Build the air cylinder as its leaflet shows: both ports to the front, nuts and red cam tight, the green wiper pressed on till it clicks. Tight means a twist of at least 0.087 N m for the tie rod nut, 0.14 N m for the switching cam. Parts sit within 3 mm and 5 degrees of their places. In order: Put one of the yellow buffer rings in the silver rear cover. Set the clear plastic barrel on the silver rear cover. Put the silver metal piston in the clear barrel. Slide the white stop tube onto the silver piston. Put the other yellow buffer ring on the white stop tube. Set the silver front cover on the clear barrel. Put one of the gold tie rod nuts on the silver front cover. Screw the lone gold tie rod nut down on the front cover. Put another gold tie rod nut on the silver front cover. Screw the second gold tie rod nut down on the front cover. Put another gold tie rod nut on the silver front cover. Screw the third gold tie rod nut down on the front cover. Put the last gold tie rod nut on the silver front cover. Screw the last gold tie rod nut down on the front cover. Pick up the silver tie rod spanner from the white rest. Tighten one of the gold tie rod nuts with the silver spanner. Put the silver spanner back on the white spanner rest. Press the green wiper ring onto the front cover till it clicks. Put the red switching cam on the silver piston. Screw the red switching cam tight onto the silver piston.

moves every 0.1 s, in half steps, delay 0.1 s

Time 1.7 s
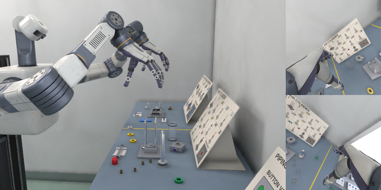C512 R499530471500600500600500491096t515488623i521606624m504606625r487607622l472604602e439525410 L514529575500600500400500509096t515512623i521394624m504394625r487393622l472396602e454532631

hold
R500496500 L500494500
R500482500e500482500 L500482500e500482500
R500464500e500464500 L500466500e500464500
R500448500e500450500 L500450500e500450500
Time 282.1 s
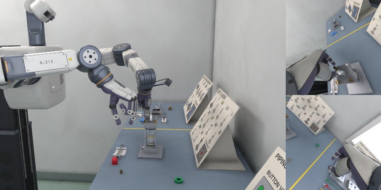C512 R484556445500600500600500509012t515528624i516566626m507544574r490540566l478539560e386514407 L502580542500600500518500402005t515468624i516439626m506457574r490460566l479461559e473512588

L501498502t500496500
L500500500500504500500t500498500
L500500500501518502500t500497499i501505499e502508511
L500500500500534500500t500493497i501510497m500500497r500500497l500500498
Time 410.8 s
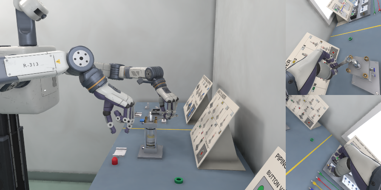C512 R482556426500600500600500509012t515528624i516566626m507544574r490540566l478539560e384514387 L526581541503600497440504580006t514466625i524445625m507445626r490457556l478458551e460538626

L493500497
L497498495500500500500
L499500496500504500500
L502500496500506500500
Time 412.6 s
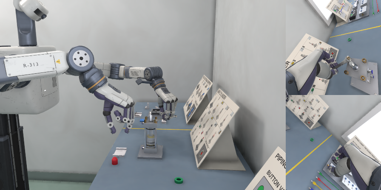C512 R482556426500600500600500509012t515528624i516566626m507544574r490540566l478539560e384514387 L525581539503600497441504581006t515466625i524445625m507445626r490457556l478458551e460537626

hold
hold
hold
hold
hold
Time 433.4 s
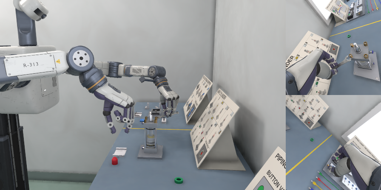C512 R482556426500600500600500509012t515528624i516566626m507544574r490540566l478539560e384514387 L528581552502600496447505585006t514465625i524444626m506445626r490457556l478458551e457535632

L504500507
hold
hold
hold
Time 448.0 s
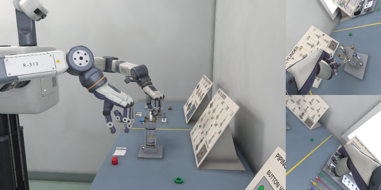C512 R482556426500600500600500509012t515528624i516566626m507544574r490540566l478539560e384514387 L512581554503600497430505571006t514467625i524445625m505446625r490457556l478458551e449528642

hold
L504500495500506500500
L507500493500512500500
hold
L504500495498506501500
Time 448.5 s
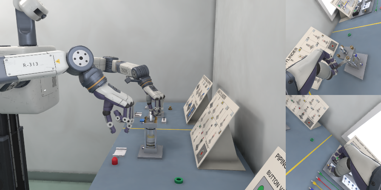C512 R482556426500600500600500509012t515528624i516566626m507544574r490540566l478539560e384514387 L512581553503600497433505574006t514467625i524445625m505446625r490457556l478458551e450528642

hold
hold
hold
L504500492500512500500
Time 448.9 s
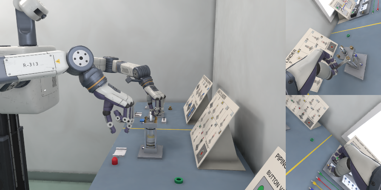C512 R482556426500600500600500509012t515528624i516566626m507544574r490540566l478539560e384514387 L513581553503600496434505575006t514467625i524445625m505446625r490457556l478458551e450528642

L508500490500522500500
L508500490500520500500
hold
hold
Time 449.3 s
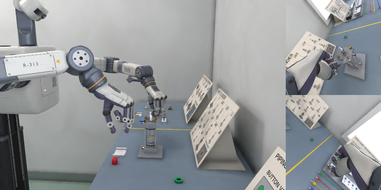C512 R482556426500600500600500509012t515528624i516566626m507544574r490540566l478539560e384514387 L514581552503600496442505582006t514467625i524445625m505447625r490457556l478458551e451529640

hold
L503500493500506500500
L506500491500512500500
L504500492500512500500
hold
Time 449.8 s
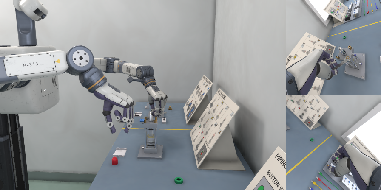C512 R482556426500600500600500509012t515528624i516566626m507544574r490540566l478539560e384514387 L514581551503600496446505584006t514467625i524445625m505447625r490457556l478458551e452529639

hold
hold
L503500493500506500500
L505500489500512500500
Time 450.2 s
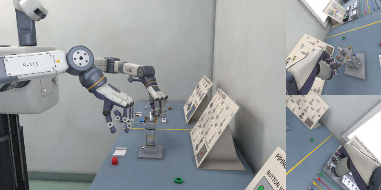C512 R482556426500600500600500509012t515528624i516566626m507544574r490540566l478539560e384514387 L514581551503600496448505585006t514467625i524445625m505447625r490457556l478458551e452529639

L505500489500512500500
hold
hold
L501500497
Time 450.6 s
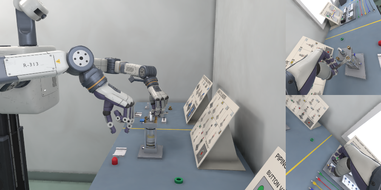C512 R482556426500600500600500509012t515528624i516566626m507544574r490540566l478539560e384514387 L515581550503600496453505588006t514467625i523445625m505447625r490457556l478458551e453530638

hold
L501500494500504500500
L503500493500510500500e506496494
L503500491500512500500
hold
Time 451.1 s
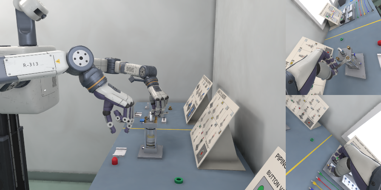C512 R482556426500600500600500509012t515528624i516566626m507544574r490540566l478539560e384514387 L515581550503600496455505589006t514467625i523445625m505447625r490457556l478458551e453530638

L501500494498504501500
hold
hold
L501502497501496502500
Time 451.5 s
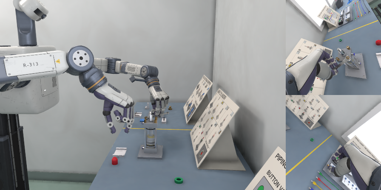C512 R482556426500600500600500509012t515528624i516566626m507544574r490540566l478539560e384514387 L515581550502600495458505591006t514467625i523445625m505447625r490457556l478458551e454530637

L499502498501494502500
L498500501500492500500
L497500502500492500500
L497500502500492500500
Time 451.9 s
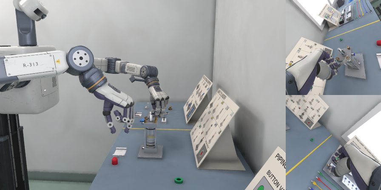C512 R482556426500600500600500509012t515528624i516566626m507544574r490540566l478539560e384514387 L515581550502600496456505589006t514467625i523445625m505447625r490457556l478458551e453529637

L497502502500494500500
L498500501500496500500
hold
hold
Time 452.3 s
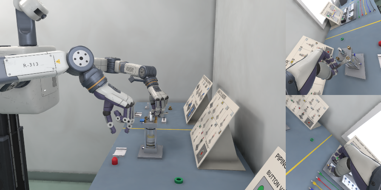C512 R482556426500600500600500509012t515528624i516566626m507544574r490540566l478539560e384514387 L515581550502600496452505587006t514466625i524445625m505446625r490457556l478458551e453529638

hold
L500500500
L501500502
L502500503
L503500505500498500500
L506500508
L507500510
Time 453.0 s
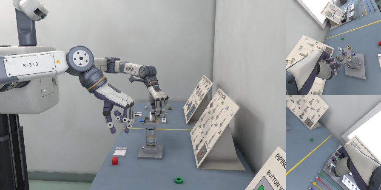C512 R482556426500600500600500509012t515528624i516566626m507544574r490540566l478539560e384514387 L515581551502600496451505587006t514466625i524445625m505446625r490457556l478458551e453529639

L509500511
L508500509
L508500509
L507500507
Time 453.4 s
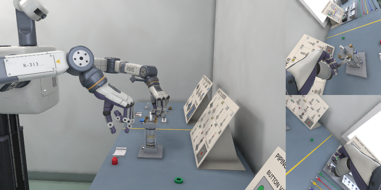C512 R482556426500600500600500509012t515528624i516566626m507544574r490540566l478539560e384514387 L517581553502600496451505587006t514466625i524445625m505446625r490457556l478458551e452529639

L504500507
L502500503
hold
hold
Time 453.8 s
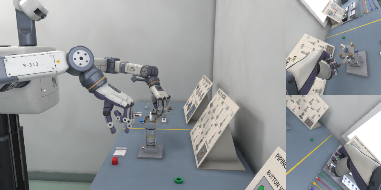C512 R482556426500600500600500509012t515528624i516566626m507544574r490540566l478539560e384514387 L518581554502600496451505587006t514466625i524445625m505446625r490457556l478458551e452529639

hold
L497490499500496500500
L494478502500490500500
L489466505500480500500
L484462508500472500500
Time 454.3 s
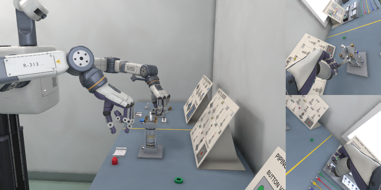C512 R482556426500600500600500509012t515528624i516566626m507544574r490540566l478539560e384514387 L517579554502600496448505586006t514466625i524445625m505446625r490457556l478458551e452529640

L478470510500464500500
L475482509500460500500e485476517
L473494510501456502500e483486518
L473498510501456502500e489488512
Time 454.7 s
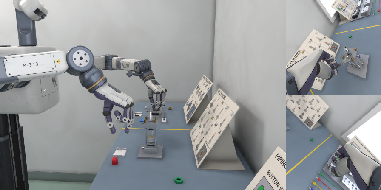C512 R482556426500600500600500509012t515528624i516566626m507544574r490540566l478539560e384514387 L513574556503600497431505572006t514466625i524445625m505446625r490457556l478458551e449525643

L474500512500456500500e489498509
L473500510500456500500
L473498510500456500500
L473502510501456502500
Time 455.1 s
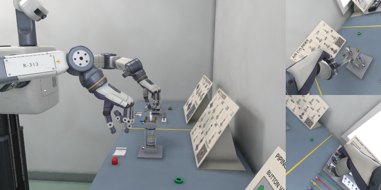C512 R482555426500600500600500509012t515528624i516566626m507544574r490540566l478539560e384514387 L508573558504600498413505550006t514466625i524445625m505446625r490457556l478458551e447523645

L474504512500456500500
L475506509500456500500
L477518508500458500500
L478530507501464502500
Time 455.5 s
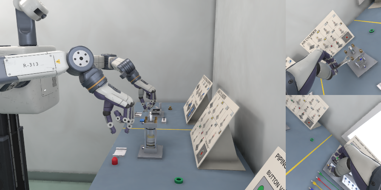C512 R482556426500600500600500509012t515528624i516566626m507544574r490540566l478539560e384514387 L503574560505600499402505519006t514466625i524445625m505446625r490457556l478458551e447525644

L484538506501474502500
L489534505501484502500e506512494
L495520503502492499500e503502498
L498508501
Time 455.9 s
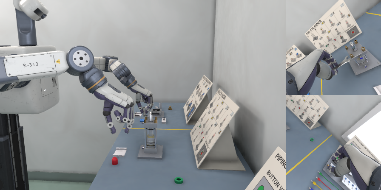C512 R482556426500600500600500509012t515528624i516566626m507544574r490540566l478539560e384514387 L500581562504600500400504503006t514466625i524445625m505446625r490457556l478458551e449528643

hold
hold
hold
hold
hold
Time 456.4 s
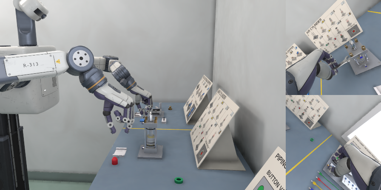C512 R482556426500600500600500509012t515528624i516566626m507544574r490540566l478539560e384514387 L500581562505600500400505503006t514466625i524445625m505446625r490457556l478458551e449527643

L497498495498492501500
L494498492498486501500
L495500489
L499502491500494500500i499504499m500509495
L498500494500494500500
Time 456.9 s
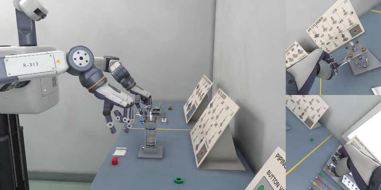C512 R482556426500600500600500509012t515528624i516566626m507544574r490540566l478539560e384514387 L499581560504600500400504496006t514466625i524445625m505446625r490457556l478458551e451528640

L498500497500492500500
L498500497500492500500
L499500496
L502500496500500500500
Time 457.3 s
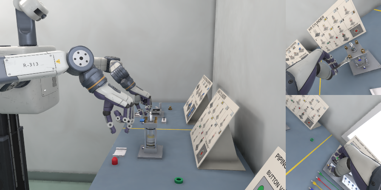C512 R482556426500600500600500509012t515528624i516566626m507544574r490540566l478539560e384514387 L499581559504600500400504492006t514466625i523444625m506446625r490457556l478458551e452528639

L505498497500504500500
hold
L502498499500504500500
L500500500
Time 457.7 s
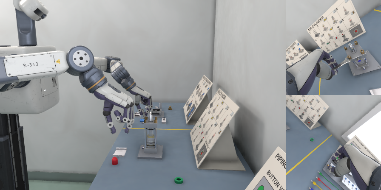C512 R482556426500600500600500509012t515528624i516566626m507544574r490540566l478539560e384514387 L500581559504600500400504493006t514466625i523444625m506446625r490457556l478458551e452528639

hold
hold
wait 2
L499500498500496500500
L498500497500492500500
